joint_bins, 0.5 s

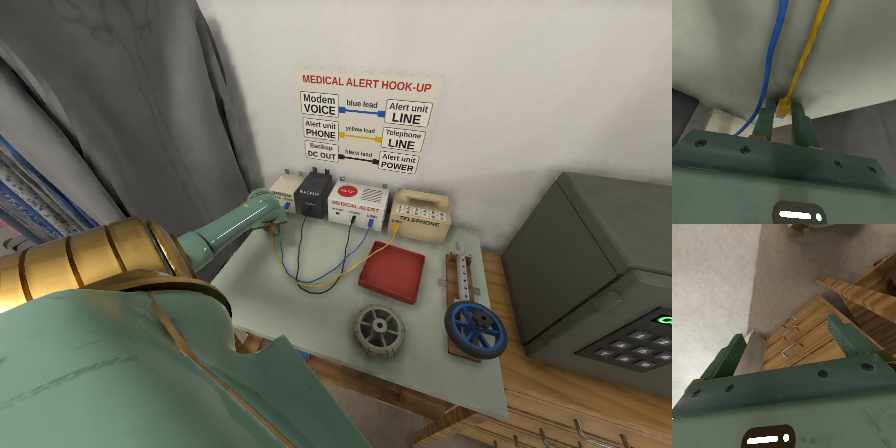R joints 13 41 -27 102 75 -108 63, 374 -319 775, 0 0 -100, 0 100 0, 110. L joints -1 48 12 78 45 -77 77, 372 676 815, 21 46 -86, -91 42 0, 24. Torso joints 369. Base. Head 47 43. Camera 112 60 1411, 50 53 -68, 73 -69 0

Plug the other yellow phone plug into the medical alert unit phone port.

128 128 128 128 128 128 128 255 127 128 129 129 129 128 128 0 128 128 128 128 128 128
